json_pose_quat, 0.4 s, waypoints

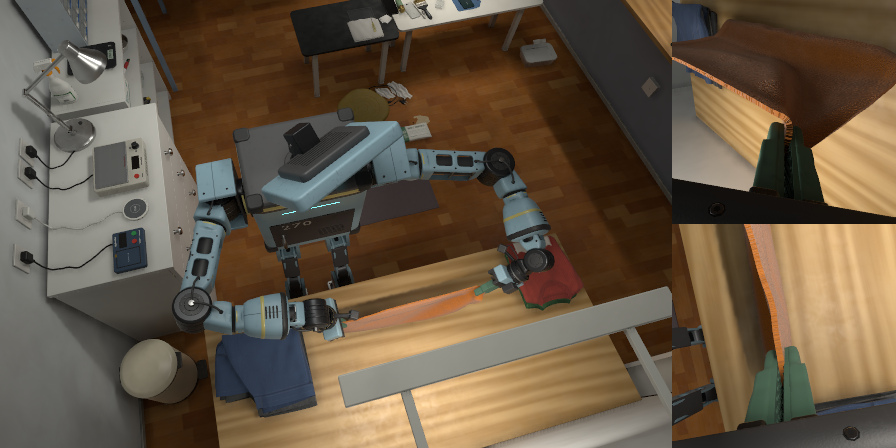R 387 20 1040, -1 37 -93, 100 1 -1, 3. L 390 464 1034, 7 -70 -71, 14 71 -69, 3. Base. Camera 704 -69 2414, -43 10 -90, 23 97 -1
{"right": {"position": [0.387, 0.020, 1.040], "rotation": [0.137, -0.692, -0.696, -0.132], "gripper": 0.003}, "left": {"position": [0.390, 0.464, 1.034], "rotation": [0.059, 0.050, 0.923, -0.377], "gripper": 0.003}, "base": [0.000, 0.000, 0.000]}

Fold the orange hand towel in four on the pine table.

{"right": {"position": [0.410, 0.020, 1.030], "rotation": [0.137, -0.693, -0.696, -0.132], "gripper": 0.000}, "left": {"position": [0.413, 0.464, 1.024], "rotation": [0.060, 0.027, 0.924, -0.377], "gripper": 0.000}}
